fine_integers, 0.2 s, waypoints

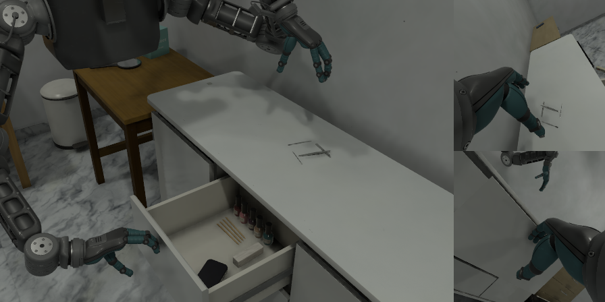R 591 -187 110, 30 58 -75, 6 78 63, 76, tips 15 1 125, 21 93 125, 4 92 125, -12 93 121. L 555 313 452, 4 -1 -100, -91 -41 -3, 96, tips 15 12 123, 21 -106 124, 4 -106 125, -13 -107 122. Camera 1315 -417 906, -69 46 -56, 55 83 0
59135,-18711,11014,2365,27021,9419,7627,1508,116,12483,2091,9255,12540,387,9231,12542,-1236,9269,12132,55456,31299,45244,-26270,17072,-576,9600,1503,1195,12310,2112,-10563,12425,398,-10616,12531,-1257,-10691,12154

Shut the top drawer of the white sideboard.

59188,-13081,11126,2709,26994,8956,7603,1494,120,12485,2089,9288,12547,390,9235,12539,-1234,9284,12132,55446,31294,45254,-26275,17077,-577,9600,1502,1195,12310,2112,-10562,12425,399,-10616,12531,-1257,-10691,12154
